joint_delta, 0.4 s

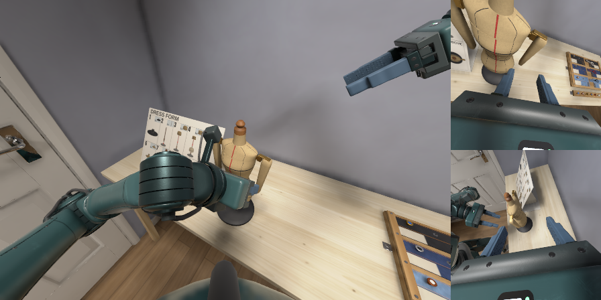R joints 146 71 -116 101 -43 71 -29, 440 -254 479, 36 66 -65, 87 -49 -1, 81. L joints 58 18 -59 138 -141 95 62, 357 -44 274, 53 -54 -65, -58 -79 19, 47. Torso joints 396. Base. Camera 116 -1 558, 80 0 -60, -1 -100 0

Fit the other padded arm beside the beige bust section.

L471685609547605442393523 B500500500
